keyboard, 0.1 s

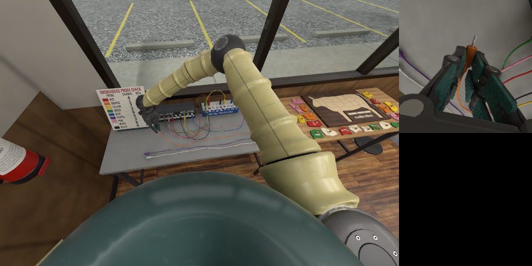R -296 724 537, -1 100 0, 67 1 74, 12. Base. Head -6 55. Camera 827, 0 82 57, 100 0 0

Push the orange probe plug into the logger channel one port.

> d4 w10 e6 x12
